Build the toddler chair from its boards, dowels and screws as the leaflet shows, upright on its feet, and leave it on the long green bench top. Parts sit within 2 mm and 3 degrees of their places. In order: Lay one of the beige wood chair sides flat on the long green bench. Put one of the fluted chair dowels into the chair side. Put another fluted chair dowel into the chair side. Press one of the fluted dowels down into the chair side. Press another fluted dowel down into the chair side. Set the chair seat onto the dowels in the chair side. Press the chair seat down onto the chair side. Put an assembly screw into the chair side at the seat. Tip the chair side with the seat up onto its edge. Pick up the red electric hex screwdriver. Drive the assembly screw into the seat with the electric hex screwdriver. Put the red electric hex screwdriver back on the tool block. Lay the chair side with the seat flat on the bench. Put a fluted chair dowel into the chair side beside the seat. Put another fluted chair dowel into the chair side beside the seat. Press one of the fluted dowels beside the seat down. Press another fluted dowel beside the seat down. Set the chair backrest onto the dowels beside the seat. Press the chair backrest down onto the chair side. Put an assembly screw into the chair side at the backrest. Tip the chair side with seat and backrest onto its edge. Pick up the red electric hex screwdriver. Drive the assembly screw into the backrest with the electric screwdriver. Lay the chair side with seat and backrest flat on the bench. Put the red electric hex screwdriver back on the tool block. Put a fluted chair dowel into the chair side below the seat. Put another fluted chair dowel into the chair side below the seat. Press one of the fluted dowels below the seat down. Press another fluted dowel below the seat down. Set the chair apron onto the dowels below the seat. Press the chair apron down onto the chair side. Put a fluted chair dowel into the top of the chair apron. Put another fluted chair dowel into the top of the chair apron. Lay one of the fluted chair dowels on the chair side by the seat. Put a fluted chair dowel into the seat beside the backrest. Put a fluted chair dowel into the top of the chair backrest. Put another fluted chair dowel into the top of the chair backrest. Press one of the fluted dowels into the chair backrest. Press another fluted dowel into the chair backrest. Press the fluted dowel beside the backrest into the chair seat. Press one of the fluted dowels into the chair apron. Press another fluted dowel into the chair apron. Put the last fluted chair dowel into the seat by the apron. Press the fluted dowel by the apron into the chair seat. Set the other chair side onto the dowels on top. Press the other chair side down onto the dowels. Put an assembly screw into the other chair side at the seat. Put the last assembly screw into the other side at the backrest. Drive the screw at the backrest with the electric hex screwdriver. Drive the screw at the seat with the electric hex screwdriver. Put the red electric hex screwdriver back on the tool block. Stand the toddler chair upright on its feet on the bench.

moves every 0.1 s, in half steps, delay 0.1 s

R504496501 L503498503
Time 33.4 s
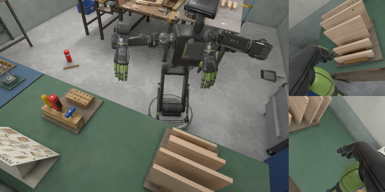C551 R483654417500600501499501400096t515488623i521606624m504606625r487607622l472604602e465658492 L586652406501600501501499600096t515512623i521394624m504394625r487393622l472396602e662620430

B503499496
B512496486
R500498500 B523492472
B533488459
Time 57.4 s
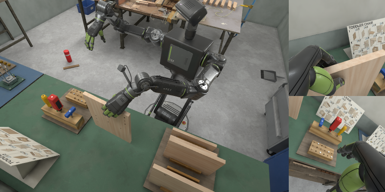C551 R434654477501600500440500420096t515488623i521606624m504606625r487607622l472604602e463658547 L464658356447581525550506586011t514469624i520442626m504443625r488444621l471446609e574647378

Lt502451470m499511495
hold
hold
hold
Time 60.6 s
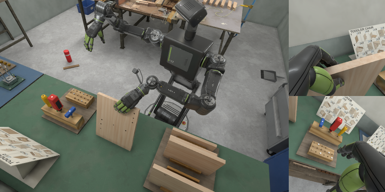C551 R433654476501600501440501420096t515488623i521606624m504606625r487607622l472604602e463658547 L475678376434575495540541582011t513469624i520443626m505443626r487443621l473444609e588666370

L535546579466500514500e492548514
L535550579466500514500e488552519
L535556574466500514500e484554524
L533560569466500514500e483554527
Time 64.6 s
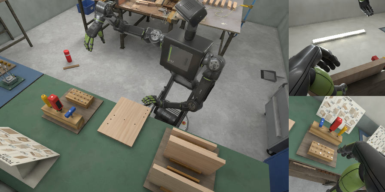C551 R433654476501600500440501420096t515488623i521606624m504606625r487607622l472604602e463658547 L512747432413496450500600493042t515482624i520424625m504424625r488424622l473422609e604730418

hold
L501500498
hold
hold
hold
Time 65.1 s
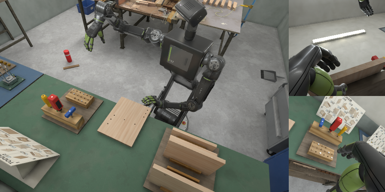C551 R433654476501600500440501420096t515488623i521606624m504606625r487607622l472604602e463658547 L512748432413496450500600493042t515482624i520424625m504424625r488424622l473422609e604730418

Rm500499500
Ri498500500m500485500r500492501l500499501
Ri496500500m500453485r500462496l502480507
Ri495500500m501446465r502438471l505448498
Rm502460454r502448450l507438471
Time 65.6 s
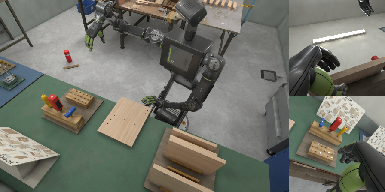C551 R433654476501600500440501420085t515488623i518605624m504570617r487579621l473590608e463658547 L512748432413496450500600493042t515482624i520424625m504424625r488424622l473422609e604730418

Ri498500500m502484466r503476452l505461452
Rl502488465
Rm501499495l500501484
hold
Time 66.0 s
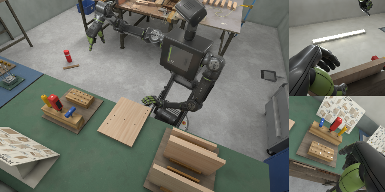C551 R433654476501600500440501420072t515488623i515605624m506544575r490540567l479538564e463658547 L512748432413496450500600493042t515482624i520424625m504424625r488424622l473422609e604730418

R499514487501492503500t500511501i500489501m500500499l500501497e513482522
R492546467501478507500i500489502e526456543
R489570452501470509500t500514501i500486501e520466532
R487578447501468509500t500512500i500488500
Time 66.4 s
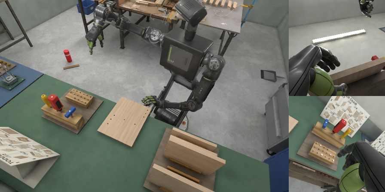C551 R432661472498600501448500414056t515498624i515595625m506544574r490540567l478539560e466654551 L512748432413496450500600493042t515482624i520424625m504424625r488424622l473422609e604729418

R486578445501466509500t500513500i500489500
R486578445500466511500t500512500i500489500
R487578445500466511500t500512500i500488500
R487578447501468509500t500510500i500488500
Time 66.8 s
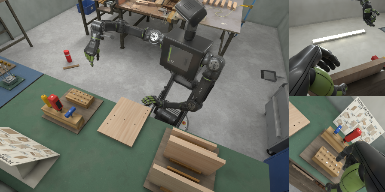C551 R428678461491600501471498404033t515513625i515580626m506544574r490540567l478539560e464658548 L512748432413496450500600493042t515482624i520424625m504424625r488424622l473422609e604730418

R487576447501468509500t500509500i500487500
R487576447500468511500t500509500i500489500
R489576448500466511500t500510500i500494500
R490576451500466511500t500502499i500495499r500500499
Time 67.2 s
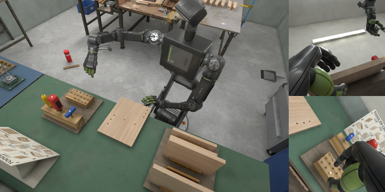C551 R424696449485599498496497400014t515525625i515564626m506544574r490540567l478539560e461671539 L512748432413496450500600493042t515482624i520424625m504424625r488424622l473422609e604730418

R488576450500468511500t500505499i500493498m500500497r500500497l501500497
R488576450503468510500t500501500i500498500m499500500r500500499l501500500
R489576448503466510500t500505499i500496499m500500499r500500499l500500499
R488576450500466511500t500504499i500497499m500500497r500501498l500500498
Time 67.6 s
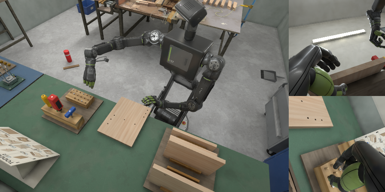C551 R421713438479598494521499402007t515530624i516560625m506544573r490540565l479539559e460682527 L512748432413496450500600493042t515482624i520424625m504424625r488424622l473422609e604730418

R492558462501474509500t500501500i500503500m500500501r500500501l500500501
R497524481t500499501i499505501
R501502498m500500502
Rm500500501
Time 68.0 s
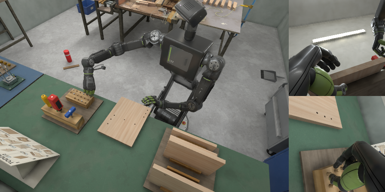C551 R418723431476597491535500406006t515532624i516561625m506544574r490540566l479539560e460688517 L512748432413496450500600493042t515482624i520424625m504424625r488424622l473422609e604730418

R504496501
hold
hold
hold
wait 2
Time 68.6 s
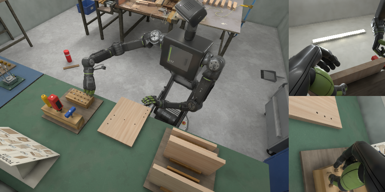C551 R418723431476597491535500406007t515531624i515562625m506544574r490540566l479539560e460688517 L512748432413496450500600493042t515482624i520424625m504424625r488424622l473422609e604730418

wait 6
R504494501
hold
hold
hold
R496508500
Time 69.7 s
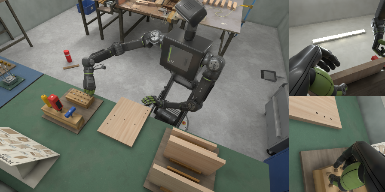C551 R419722432476597491535500406007t515531624i515562625m506544574r490540566l479539560e460688517 L512748432413496450500600493042t515482624i520424625m504424625r488424622l473422609e604730418

R489518500
R492522499
R498518499
R502510501
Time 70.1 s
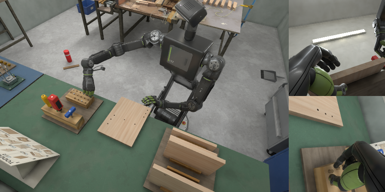C551 R417726431476597491535500406007t515531624i515562625m506544574r490540566l479539560e461689516 L512748432413496450500600493042t515482624i520424625m504424625r488424622l473422609e604730418

hold
hold
R502498501
Rt500505500i501496500
hold
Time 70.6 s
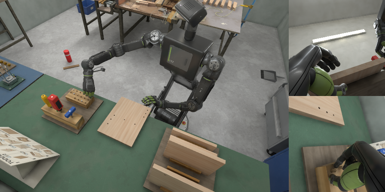C551 R416728431476597491535500406006t515531624i515562625m506544574r490540566l479539560e461690516 L512748432413496450500600493042t515482624i520424625m504424625r488424622l473422609e604730418

Rt500505500i501496500
Rt500504500i500496500
Rt500504500i500496500
Rt500501500i500499500
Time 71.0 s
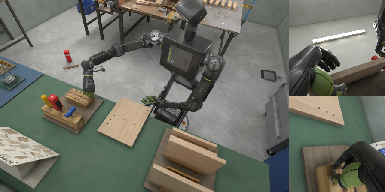C551 R416728431476597491535500406000t515537625i516558626m506544574r490540566l479539560e461690516 L512748432413496450500600493042t515482624i520424625m504424625r488424622l473422609e604730418

Rt500505498i500496498m500500498r500500499l500500499
Ri501495498m500500497r500500497l500500497
Rt500507498i501493498m500500497
Rm500500497r500500497l501500497
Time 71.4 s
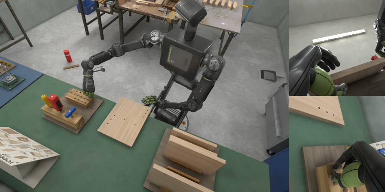C551 R416728431476597491535500406000t515538624i516557625m506544572r490540564l479539558e461690516 L512748432413496450500600493042t515482624i520424625m504424625r488424622l473422609e604730418

Rm500500497r500500497
Rt501506498i501494498m500500497l500501498
hold
Rm500500497r499501499l500501498
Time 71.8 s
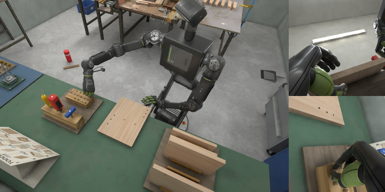C551 R416728431476597491535500406000t515538624i516556625m506544569r491540561l479540555e461690516 L512748432413496450500600493042t515482624i520424625m504424625r488424622l473422609e604730418

hold
hold
Rr500501499
hold
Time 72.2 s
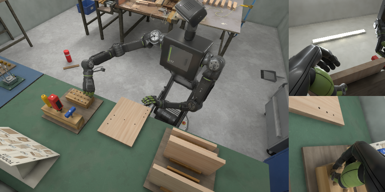C551 R416728431476597491535500406000t515538624i516556625m506544566r490541560l479541554e461690516 L512748432413496450500600493042t515482624i520424625m504424625r488424622l473422609e604730418

hold
R502490501
R502486501
R502486501
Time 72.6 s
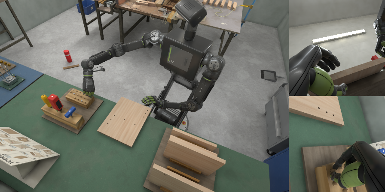C551 R416727431476597491535500406000t515538624i516556625m506544566r490541559l479541553e461690516 L512748432413496450500600493042t515482624i520424625m504424625r488424622l473422609e604730418

hold
R503496499
hold
hold
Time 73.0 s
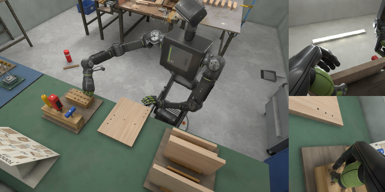C551 R416726431476597491535500406000t515538624i516556625m506544566r490541559l479541553e461689516 L512748432413496450500600493042t515482624i520424625m504424625r488424622l473422609e604730418

hold
hold
hold
hold
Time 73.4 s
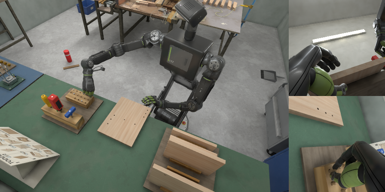C551 R416726431476597491535500406000t515538624i516556625m506544566r490541559l479541553e461689516 L512748432413496450500600493042t515482624i520424625m504424625r488424622l473422609e604730418

hold
hold
hold
hold
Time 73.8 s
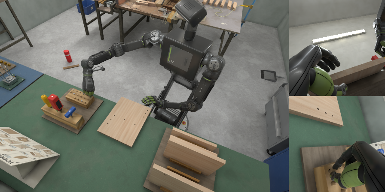C551 R416726431476597491535500406000t515538624i516556625m506544566r490541559l479541553e461689516 L512748432413496450500600493042t515482624i520424625m504424625r488424622l473422609e604730418

hold
hold
hold
hold
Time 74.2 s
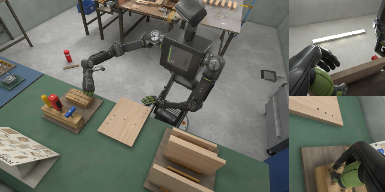C551 R416726431476597491535500406000t515538624i516556625m506544566r490541559l479541553e461689516 L512748432413496450500600493042t515482624i520424625m504424625r488424622l473422609e604730418

hold
hold
hold
hold
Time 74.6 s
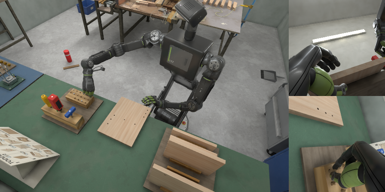C551 R416726431476597491535500406000t515538624i516556625m506544566r490541559l479541553e461689516 L512748432413496450500600493042t515482624i520424625m504424625r488424622l473422609e604730418

hold
hold
R502478501t501508498i501493498
R505460498t501510497i501491497m500500498r500501498l500500499
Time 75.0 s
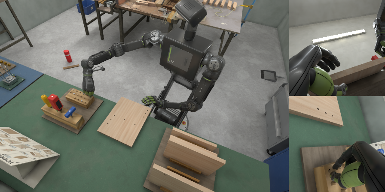C551 R416726431476597491535500406000t515538624i516556625m506544566r490541559l479541553e461689516 L512748432413496450500600493042t515482624i520424625m504424625r488424622l473422609e604730418

R522456487i502490497l500501498
R545470475m500501498r500501498
R567486462m500501498r500501498
R581498453498500499500t501507498i500493498
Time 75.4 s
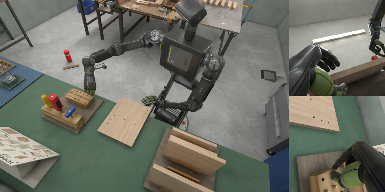C551 R421719429476597491535500406000t515538624i517556626m506545564r490542557l478541552e460688515 L512748432413496450500600493042t515482624i520424625m504424625r488424622l473422609e604730418

R589504450t501504499i500496499m500499501r500500501l500500501
R592506448m500499503r500499502l501499502
R590506448i501495498r500499503
R589506450m500500502l501499502
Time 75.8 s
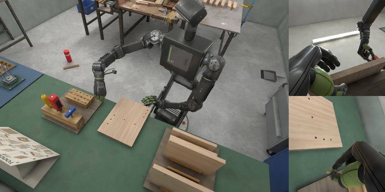C551 R441720417476597491535500406000t515538624i516557626m506544565r490542558l479541553e461692512 L512748432413496450500600493042t515482624i520424625m504424625r488424622l473422609e604730418

R589504450
R589504450
R589506450498498499500
R589506450
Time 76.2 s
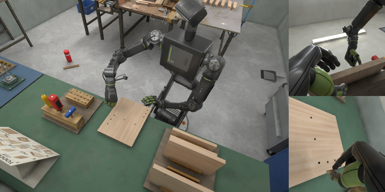C551 R460722406476597491535500406000t515538624i516556626m506544567r490542560l479540554e464696503 L512748432413496450500600493042t515482624i520424625m504424625r488424622l473422609e604730418

R589506450
R590506448
R589506450
R589506450
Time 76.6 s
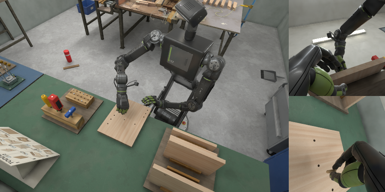C551 R478724394476597491535500406000t515538624i516556626m506544567r490542560l479540554e469701492 L512748432413496450500600493042t515482624i520424625m504424625r488424622l473422609e604730418

R589508450
R583510454
R558524467
R530534484
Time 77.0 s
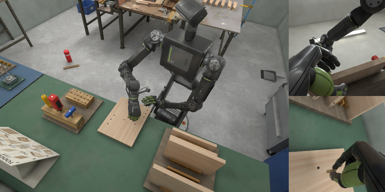C551 R496727384476597491535500406000t515538624i516556626m506544567r490542560l479540554e477705479 L512748432413496450500600493042t515482624i520424625m504424625r488424622l473422609e604730418

R510526497
hold
R501500503
hold
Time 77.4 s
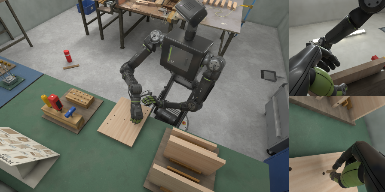C551 R498732383476597491535500406000t515538625i516556625m506544567r490542560l479540554e480707477 L512748432413496450500600493042t515482624i520424625m504424625r488424622l473422609e604730418

hold
R500504504
R501510509
R501508507
hold
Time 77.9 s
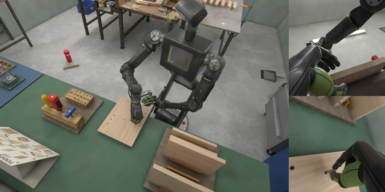C551 R498734384476597491535500406000t515538625i516556625m506544567r490542560l479540554e480708479 L512748432413496450500600493042t515482624i520424625m504424625r488424622l473422609e604730418

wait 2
R499498502
R499500502
R501504503
R502508501
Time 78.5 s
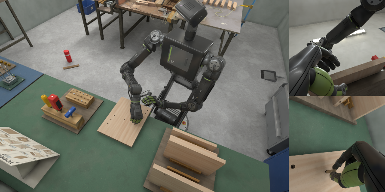C551 R497734384476597491535500406000t515538625i516556625m506544567r490542560l479540554e480708479 L512748432413496450500600493042t515482624i520424625m504424625r488424622l473422609e604730418

R502510501
R502510501
hold
Rt502506498i501495498m500500501
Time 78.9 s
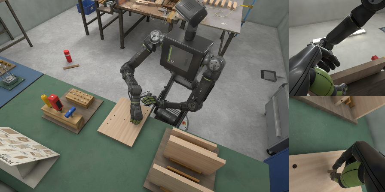C551 R497736384476597491535500406000t515538624i516556625m506544567r490542560l479540554e480709480 L512748432413496450500600493042t515482624i520424625m504424625r488424622l473422609e604730418

Rt502507498i501494498m500499500
Rt502508498i501493498m500500499r500500499l500501499
Rt501506498i500494498
Rt500502499i500498499m500501500l500500499
Rt500499500i500501500m500500501r500500501l500499501
R502500501t500497500i500503500r500500501
Rt500495500i500505500
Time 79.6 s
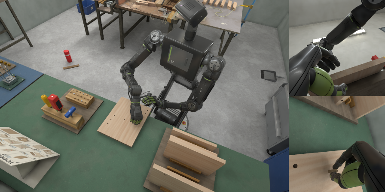C551 R497736384476597491535500406000t515537624i516558625m507545567r490542559l478540554e480709480 L512748432413496450500600493042t515482624i520424625m504424625r488424622l473422609e604730418

hold
Rt500497500m500500502r500500502l501500501
Rt500498500r500498503l500500502
R499494502i499500500m500500502r500498503
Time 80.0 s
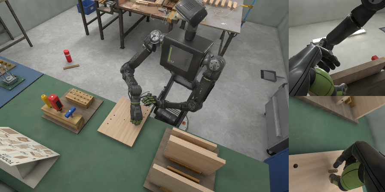C551 R497737384476597491535500406006t515533624i516562625m507544568r490542560l479540555e480709480 L512748432413496450500600493042t515482624i520424625m504424625r488424622l473422609e604730418

R491474505i499500500m500500502r500499503l500500502
R476454512m500500502
R448460527m500500502r500500502l500500502
R422478540m500500502
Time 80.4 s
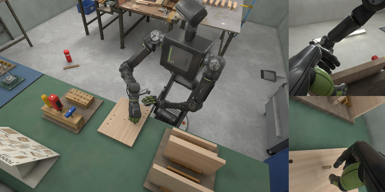C551 R494730386476597491535500407007t515532624i515562625m507544571r490540564l478540557e478707480 L512748432413496450500600493042t515482624i520424625m504424625r488424622l473422609e604730418

R409488545m500500502r500500501
R406488546l501499501
R407488544m499500502l501499501
R407490544 L503498499
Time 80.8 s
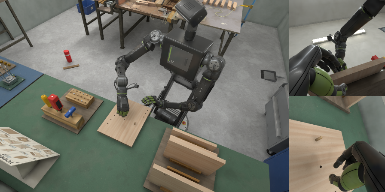C551 R474728395476597490535499407007t515531624i515562625m507544573r490540565l479539559e470702491 L512748432413496450500600493042t515482624i520424625m504424625r488424622l473422609e604730418

R409490545
R409488545501500503500
R409488545
R407488544
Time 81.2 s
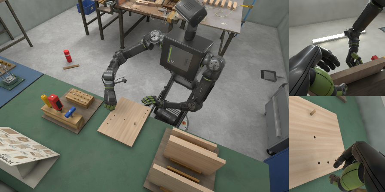C551 R453726405476597490536500407007t515531624i515562625m506544574r490540566l479539559e465697502 L512748432413496450500600493042t515482624i520424625m504424625r488424622l473422609e604730418

R409488545
R409488545502502501500
R409488545
R409488545
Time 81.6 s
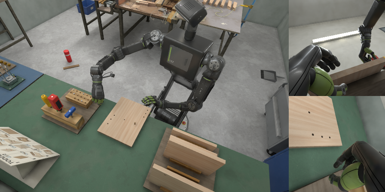C551 R433724415476597491535500406007t515531624i515562625m506544574r490540566l479539559e462692508 L512748432413496450500600493042t515482624i520424625m504424625r488424622l473422609e604730418

R409488545
R416488542
R448492527
hold
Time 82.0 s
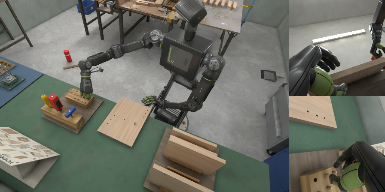C551 R414721424476597490535499406007t515531624i515562625m506544574r490540566l479539559e459688508 L512748432413496450500600493042t515482624i520424625m504424625r488424622l473422609e604730418

hold
hold
hold
hold
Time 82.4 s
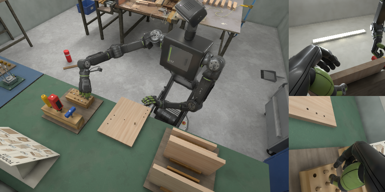C551 R413721424476597490535500406007t515531624i515562625m506544574r490540566l479539559e459687507 L512748432413496450500600493042t515482624i520424625m504424625r488424622l473422609e604730418

R501510503
R503524503
R504528501
R504522501
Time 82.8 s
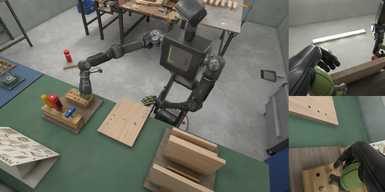C551 R413725425476597491535500406007t515531624i515562625m506544574r490540566l479539559e460688508 L512748432413496450500600493042t515482624i520424625m504424625r488424622l473422609e604730418

R502510501
hold
hold
Rt500505500i500495500
hold
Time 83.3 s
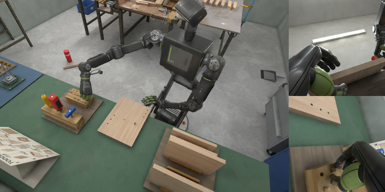C551 R413728425476597491535500406007t515532624i515562625m506544574r490540566l479539559e460689507 L512748432413496450500600493042t515482624i520424625m504424625r488424622l473422609e604730418

Ri500495500
Rt500504500i500495500
Rt500504500i501495500
Rt500501499i500498499
